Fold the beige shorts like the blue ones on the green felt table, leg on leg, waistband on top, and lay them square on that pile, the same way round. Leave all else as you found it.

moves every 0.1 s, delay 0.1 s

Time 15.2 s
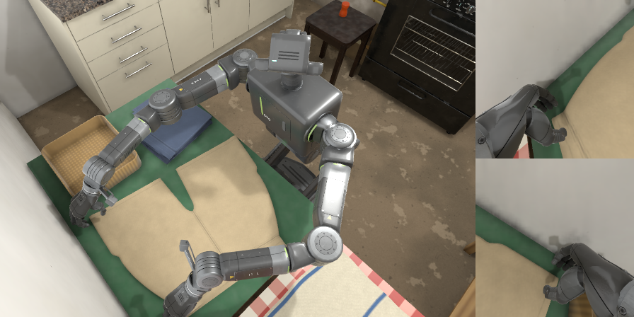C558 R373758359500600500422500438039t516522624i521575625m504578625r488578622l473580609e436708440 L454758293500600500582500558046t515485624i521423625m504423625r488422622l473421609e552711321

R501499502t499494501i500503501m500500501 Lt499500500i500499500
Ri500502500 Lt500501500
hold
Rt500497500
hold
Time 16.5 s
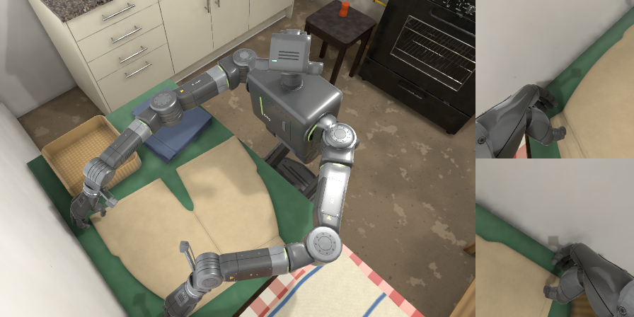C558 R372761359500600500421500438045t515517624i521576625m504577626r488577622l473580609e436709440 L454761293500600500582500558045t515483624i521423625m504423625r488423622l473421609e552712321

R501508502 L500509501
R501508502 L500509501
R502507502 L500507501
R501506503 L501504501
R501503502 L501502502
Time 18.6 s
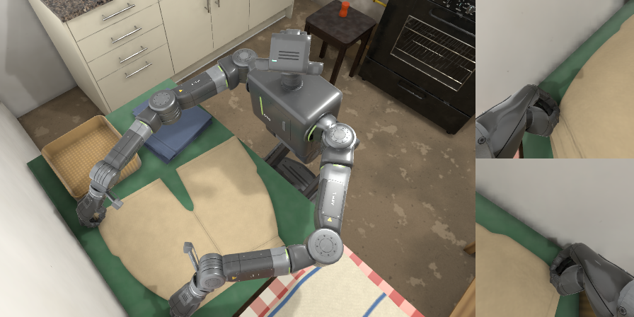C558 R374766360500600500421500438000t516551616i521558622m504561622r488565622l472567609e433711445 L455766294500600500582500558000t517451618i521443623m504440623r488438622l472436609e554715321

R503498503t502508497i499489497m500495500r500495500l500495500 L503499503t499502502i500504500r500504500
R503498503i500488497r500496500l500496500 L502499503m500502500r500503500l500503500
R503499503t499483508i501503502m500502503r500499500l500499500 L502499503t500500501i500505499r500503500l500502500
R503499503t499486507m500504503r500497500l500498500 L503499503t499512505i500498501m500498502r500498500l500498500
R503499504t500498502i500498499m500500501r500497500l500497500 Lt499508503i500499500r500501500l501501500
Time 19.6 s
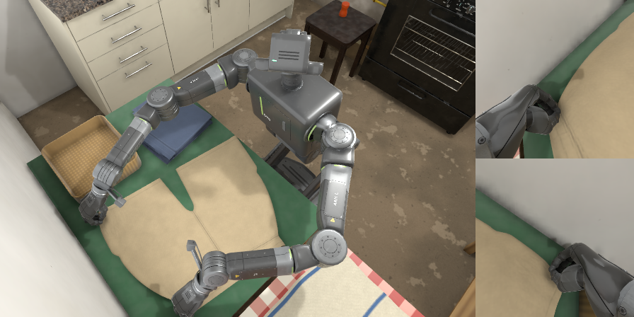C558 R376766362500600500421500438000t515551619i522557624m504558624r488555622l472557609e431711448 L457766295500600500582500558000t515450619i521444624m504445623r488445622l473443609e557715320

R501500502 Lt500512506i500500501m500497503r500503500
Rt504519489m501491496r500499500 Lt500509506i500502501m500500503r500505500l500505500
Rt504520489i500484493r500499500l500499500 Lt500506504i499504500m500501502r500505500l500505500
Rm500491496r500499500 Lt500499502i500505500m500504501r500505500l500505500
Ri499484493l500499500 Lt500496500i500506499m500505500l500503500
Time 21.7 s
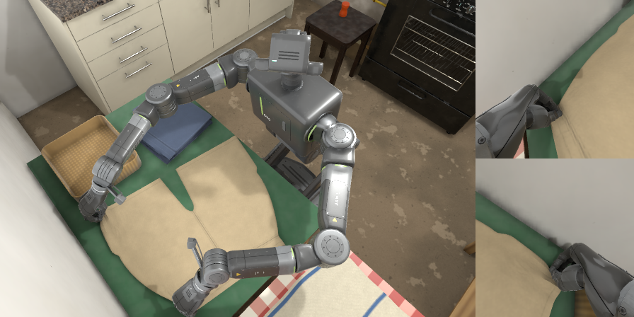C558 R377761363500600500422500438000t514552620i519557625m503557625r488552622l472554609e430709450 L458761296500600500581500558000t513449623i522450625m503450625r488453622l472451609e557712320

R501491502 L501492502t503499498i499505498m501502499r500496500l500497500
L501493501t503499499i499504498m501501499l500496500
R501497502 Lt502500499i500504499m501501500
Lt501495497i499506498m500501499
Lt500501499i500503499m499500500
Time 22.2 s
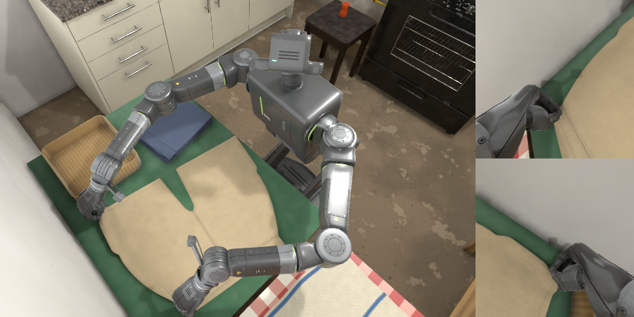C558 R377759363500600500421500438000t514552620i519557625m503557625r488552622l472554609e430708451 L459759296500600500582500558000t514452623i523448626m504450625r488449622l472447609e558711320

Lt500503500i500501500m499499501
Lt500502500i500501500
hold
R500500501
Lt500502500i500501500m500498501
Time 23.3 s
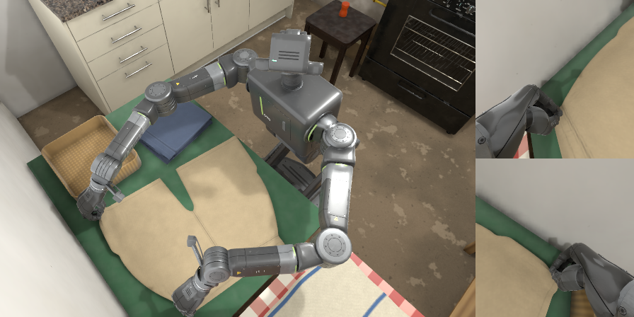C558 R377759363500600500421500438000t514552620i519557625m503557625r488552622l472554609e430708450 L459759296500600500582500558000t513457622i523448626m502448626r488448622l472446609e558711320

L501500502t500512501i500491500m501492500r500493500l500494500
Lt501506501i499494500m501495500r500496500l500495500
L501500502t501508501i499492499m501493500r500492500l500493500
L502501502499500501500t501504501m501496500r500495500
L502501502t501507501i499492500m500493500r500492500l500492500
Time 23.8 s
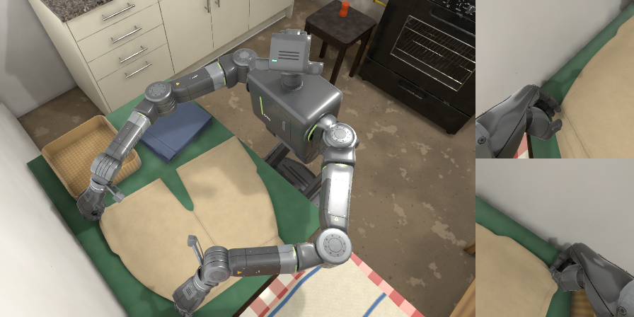C558 R377759363500600500421500438000t514552620i519557625m503557625r488552622l472554609e430708450 L459759297499600499582501558017t514470624i522438626m503437626r488438622l472436609e558712319

L502501502t501503501i499496500m500496500r500496500l500496500
L501501503t501506500i499494499m500494499r500493500l500493500
L502501503499500501500t501502500i499498499m501497499r500496500l500497500
L502501503t501506500i500494499m501494500r500493500l500493500
L502501502t500503500i500497500m500497500r500497500l500497500
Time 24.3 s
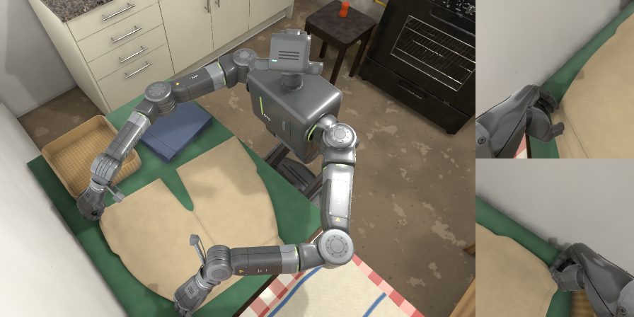C558 R377759363500600500421500438000t514552620i519557625m503557625r488552622l472554609e430708450 L460761297498600498582503558030t515476624i521431625m504430625r488430622l472428609e560712319

L501500502t500507500i500493500m500494500r500494500l500493500
L501500502t500504500i500496500m500496500r500497500l500497500
L501500502500500501500t500507500i500493500m500493500r500493500l500493500
Lt500504500i500497500m500497500r500497500l501497500
L501499501t500507500i500494500m500494500r500494500l501494500
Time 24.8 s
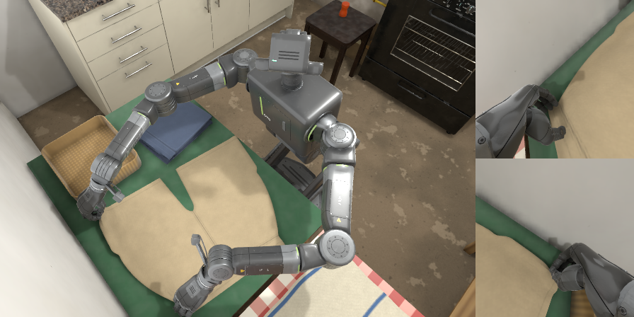C558 R377759363500600500421500438000t514552620i519557625m503557625r488552622l472554609e430708450 L460761298497600499581503558047t515484624i521422625m504422625r488422622l472419609e561713319

L501500501
L501501501l500497500
L501502501
L500505501
L500507501
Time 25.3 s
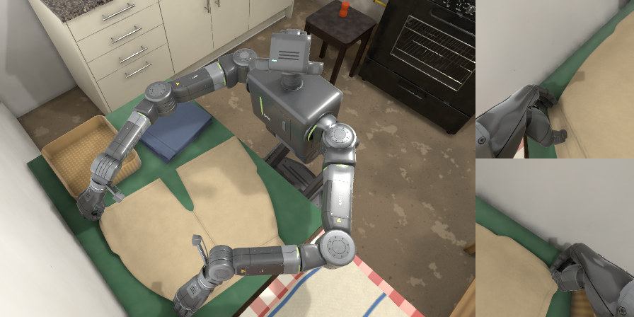C558 R377759363500600500421500438000t514552620i519557625m503557625r488552622l472554609e430708450 L460763298497600499581503558056t515489624i521418625m504418625r488418622l473415609e561714319

L500507502
L501505502
L500503501
L500502501
hold
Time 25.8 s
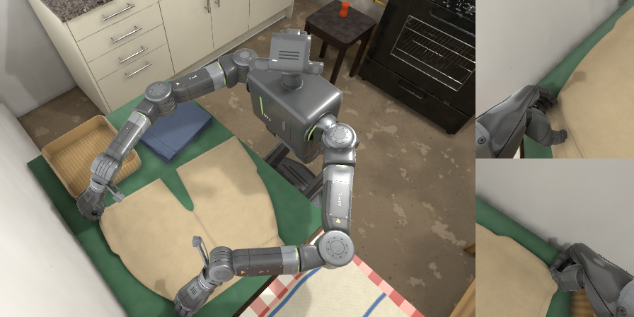C558 R377759363500600500421500438000t514552620i519557625m503557625r488552622l472554609e430708450 L460766298497600499582503558056t514489624i521418625m504418625r488418622l473415609e561715320

L501502501
hold
Lt501499500
L501502501499500500500t501496500i500502500m500501500r500504500l500505500
L502502502t501489500i500505500m500503500r500505500l500506500
Lt502478497i499511499m500505499
L502501501t503466492i499516497m500509498r500503500l500502500
L502501501t504465490i499518497m500511498r500505500l500504500
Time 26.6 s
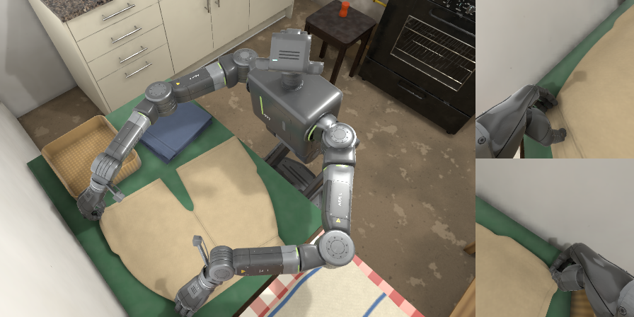C558 R377759363500600500421500438000t514552620i519557625m503557625r488552622l472554609e430708450 L461766298497600498582503558039t515478623i521426625m504422625r488422622l473421609e561715319

Lt502480494i500512498m500510499r500508500l500507500
L502499502t500500501i500504500m500507500r500509500l500509500
Lt498508505m500504501r500509500l500509500
L502499502t499509505i500500501r500505500l500505500
L502499502t499512504i501496502m500499501r500499500l500499500
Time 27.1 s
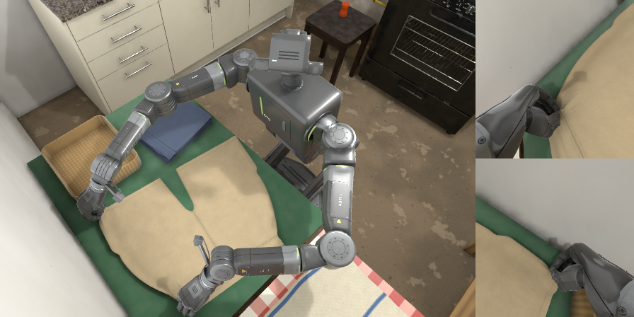C558 R377759363500600500421500438000t514552620i519557625m503557625r488552622l472554609e430708450 L461766298497600498582504558008t516458620i520438623m504433624r488434622l472432610e562715319

L502499502t499514503i501494502m500498501r500496500l500496500
L502500502t499514503i500494501m500498501r500496500l500496500
L502500502t499509502i500497501m500501501r500500499l500500499
L502501503t499508502l500501500
L502501503t499503501m500501500r500504500l500504500
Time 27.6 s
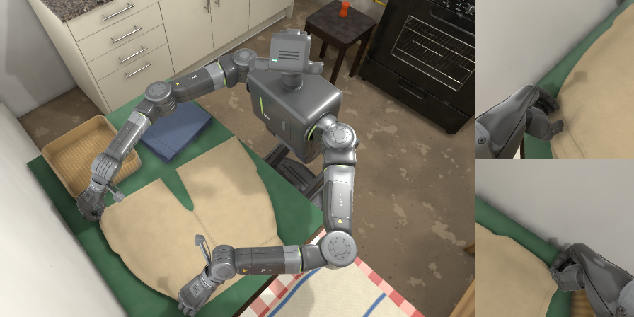C558 R377759363500600500421500438000t514552620i519557625m503557625r488552622l472554609e430708450 L462766299497600498582504558024t516471624i521432625m504431626r488432622l472430609e563715319

Lt500492499i500505499m500503499r500505500l500505500
L502501502t502480494i500511497m500506498l500505500
L503501502t503469487i499517494m500510496r500503500
Lt503472487i499515495m500510497r500503500l500503500
L502499502t502483491i500511496r500503500
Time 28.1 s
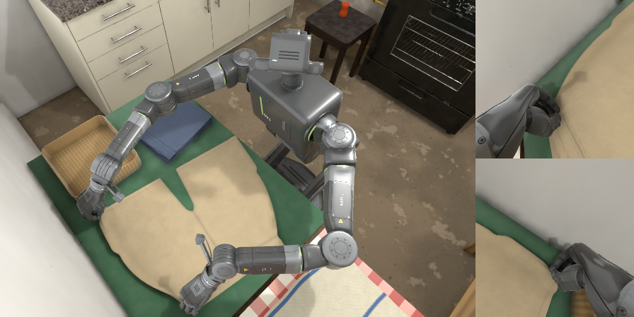C558 R377759363500600500421500438000t514552620i519557625m503557625r488552622l472554609e430708450 L462766299497600498582504558000t517450617i520442623m504439623r488437621l472436609e563715319

Lt502487494i500512496m500505499r500503500l500503500
L502500502t502486493i500514495m500505499r500503500l500503500
L502500502m500505499r500503500l500503500
L502500502t502485492i499516495m500505499r500503500l500503500
L502500503i498516494m500505498r500503500l501503500
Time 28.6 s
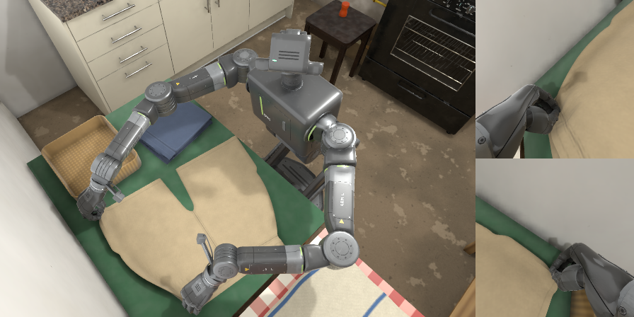C558 R377759363500600500421500438000t514552620i519557625m503557625r488552622l472554609e430708450 L463766300497600498582504558000t517448618i522442624m504444623r488442621l472440609e564715319

Lt502484491i498517494m500505499r500503500l501503500
Li499518493r500503500l500503500
L502500501t504485492
Lt500512507i501502501m500500503r500504500l500504500
Lt500511507i499503501m500501503r500505500l500505500
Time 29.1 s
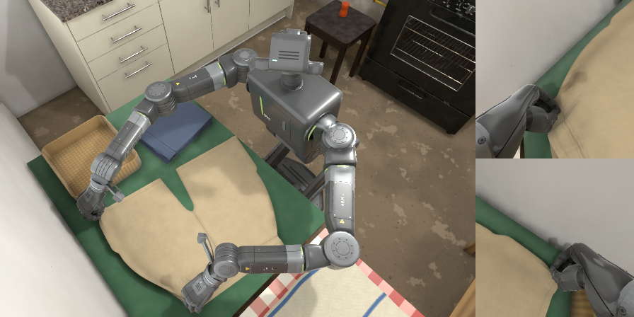C558 R377759363500600500421500438000t514552620i519557625m503557625r488552622l472554609e430708450 L464766300497600498582504558000t515446618i522443625m504447623r488446622l472444609e565715319

Lt500509506i499505500m500502502r500505500l500505500
L500501501t500503502i499507499m500505500r500504500l500504500
Lt500498501i500508499m500506500
L501501501i500508498
L501498501t500496499m501502499
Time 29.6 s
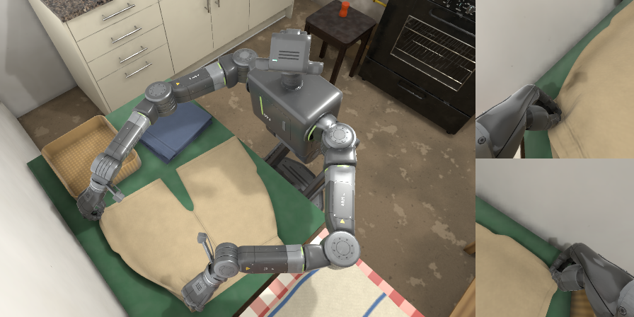C558 R377759363500600500421500438000t514552620i519557625m503557625r488552622l472554609e430708450 L463765300497600498582504558000t515456625i522447626m503451626r487453622l472451609e565715319

L501494501t502481493i498513495m501507497
L500490500t504468485i497520492m501510495
L499487500t505462479i497524489m501512493
L499487501t506464480m502511494
L499487501i497523489
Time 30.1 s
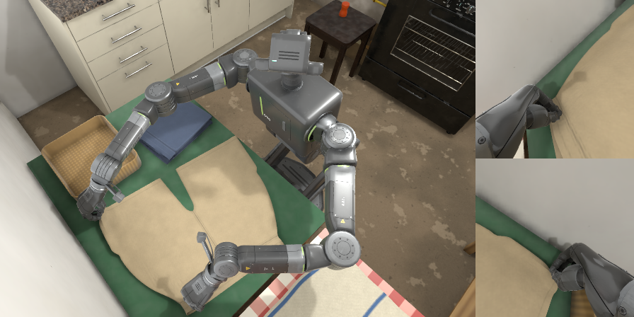C558 R377759363500600500421500438000t514552620i519557625m503557625r488552622l472554609e430708450 L463762300497600498581503558000t514451624i521449626m504453626r487453622l472451609e564714319

L499491500
Lt500505500i499501499m498497499r500496500l501496500
hold
Lr500497500l500497500
Lt502483492i498514495m500503498
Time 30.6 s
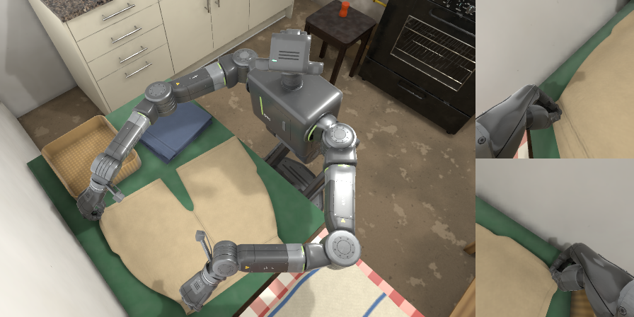C558 R377759363500600500421500438000t514552620i519557625m503557625r488552622l472554609e430708450 L463760299497600498582503558000t515454624i521446626m504451625r488449622l473448609e564713319

Lt503478490i498516494m500505498
Lt503482491i499514494m500503498
L500499500t502494496i501505498m500498500r500497500l500497500
L498499498500500499500t501506500i501497500m499494501r500496500l500496500
L497499497501500499500t500517501i500491500m499491501r500492500l500494500
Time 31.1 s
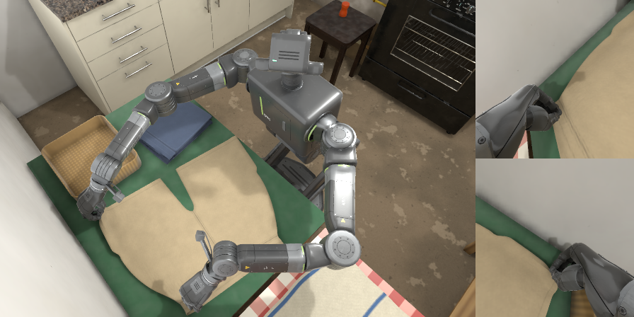C558 R377759363500600500421500438000t514552620i519557625m503557625r488552622l472554609e430708450 L463760299497600498582503558000t514452622i523446626m504450624r488448622l472446609e563713319

L495499495501500499500t499513502i501495501r500496500
L494500493501500499500t500513502i500493500m500491501r500493500l500493500
L493500493501500498500t500505501
L494500492501500498500t501507500i499494499m501493500r500493500l500492500
L493500492501500498500t500503500i499497500m501497500r500496500l500496500
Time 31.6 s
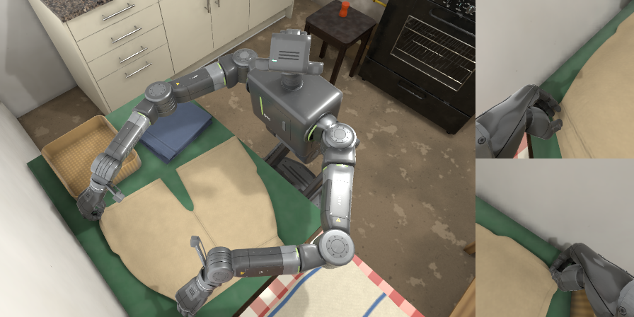C558 R377759363500600500421500438000t514552620i519557625m503557625r488552622l472554609e430708450 L460760295500600500582500558016t514469624i522437626m503438626r487438622l472437609e558713320

L494500492501500498500t500506500i499495499m501495499r500494500l500494500
L494500493501500498500m500496500
L495500494501500499500t501505501i500495500m500495500r500494500l500494500
L496500496501500499500i500497500
L498499497t501505500i500495500m500495500r500495500l500495500
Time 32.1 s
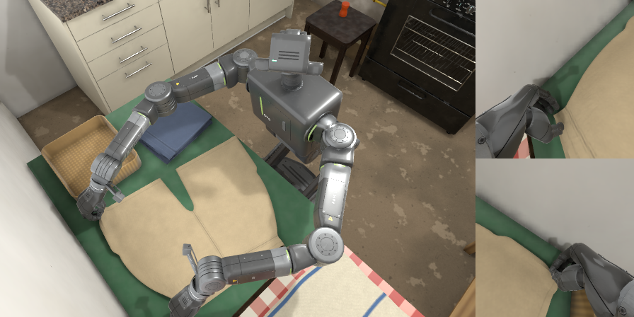C558 R377759363500600500421500438000t514552620i519557625m503557625r488552622l472554609e430708450 L457761291504600503582495558030t515476624i521431626m504431625r487430622l472428609e552713321

L499499499t500503500
L500500500
L500503501
L500505501
L501506501
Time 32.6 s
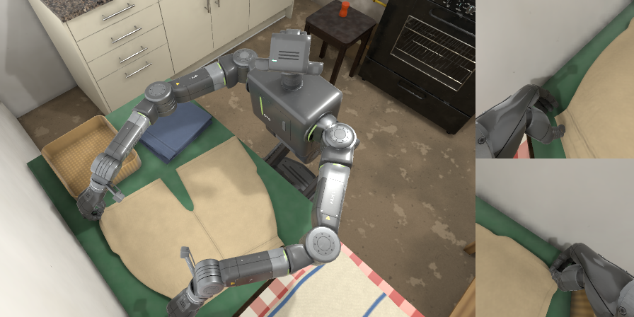C558 R377759363500600500421500438000t514552620i519557625m503557625r488552622l472554609e430708450 L456762290504600503582495558038t515480625i521426625m504427625r487426622l472424609e551713322

L501507501
L501506501
L500504501
hold
L500500502
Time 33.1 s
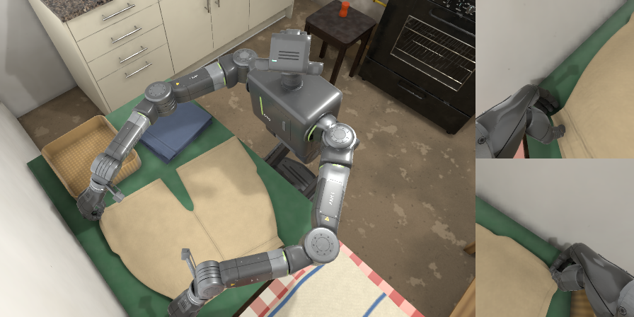C558 R377759363500600500421500438000t514552620i519557625m503557625r488552622l472554609e430708450 L456766290504600503581495558038t515480625i521427625m504427625r487426622l472424609e551715322

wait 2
L502499502500500499500t500498500i500502500m500502500r500502500l500502500
L502500502501500499500t501493499r500506500l500506500
L503500503501500499500t501484497i500508499m501504499
L503500503t502478494i500512497m501505498r500504500
L504500503501500498500t503473490i499517496m500508497r500503500l501502500
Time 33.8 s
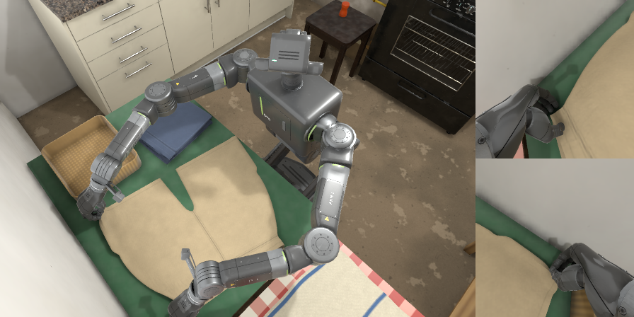C558 R377759363500600500421500438000t514552620i519557625m503557625r488552622l472554609e430708450 L457766291505600504581494558024t516469623i521430625m504430625r487431622l472430609e551715322

Lt503474488i499516495m500509497r500503500l501503500
L502497502501500499500t502483493m500508499r500504500l500504500
L503498502i500512496r500504500l500504500
L503498502500500499500m500505499r500504500l500504500
L503499503501500498500t501492497i500512497m500505499r500504500l500504500
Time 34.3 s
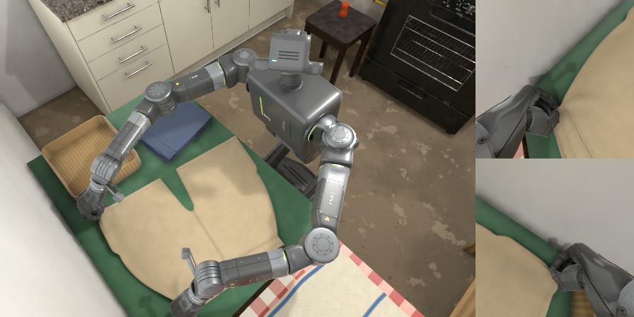C558 R377759363500600500421500438000t514552620i519557625m503557625r488552622l472554609e430708450 L458766292507600506581491558000t518451618i521438624m504438623r487437622l472435609e551715322

Lt500496499i499510498m500503500r500503500l500503500
L501499501500500500500t499500501i499508498r500503500l500503500
Lt499503502i500506499m500502500
Lt498506503i500504499m500501500r500502500l500502500
Lt498507503i500503500
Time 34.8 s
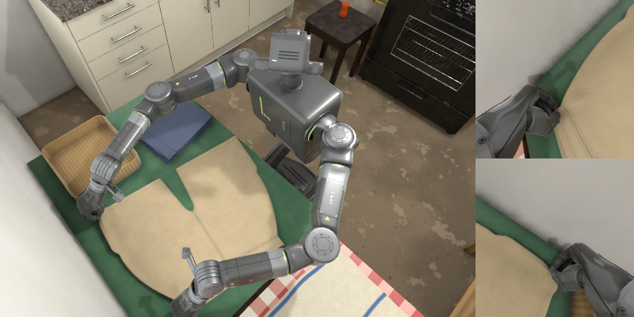C558 R377759363500600500421500438000t514552620i519557625m503557625r488552622l472554609e430708450 L458766292508599506581490557000t517455620i521439624m504440624r487442622l472440609e551714322

Lt499506502i500501500m500500501r500501500l500501500
Lt499505502m500499501r500501500
Lt500504502i500499501l500501500
Lt500504501r500501500
Lr500501500l500501500
Lt500502501m500501500r500501500l500501500
hold
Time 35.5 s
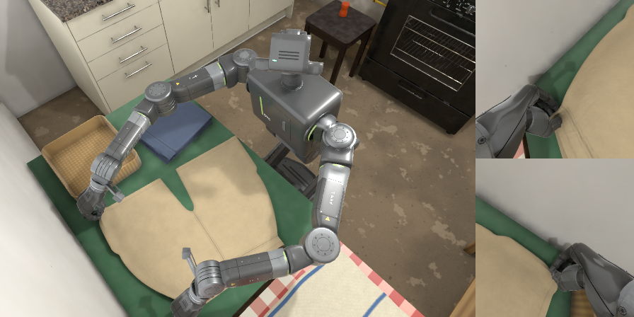C558 R377759363500600500421500438000t514552620i519557625m503557625r488552622l472554609e430708450 L458766292508599506581490557008t515464624i521440625m504440625r487444622l472442609e551714322

Li500499500
L501499502t500502500r500498500l500498500
L502499503t499500500i501500500r500499500l500499500
L503499503t500495499i500503500m500501500r500501500l500501500
L503499503t501487496i500508498m500503499
Lt503476490i499513495m500506497r500502500
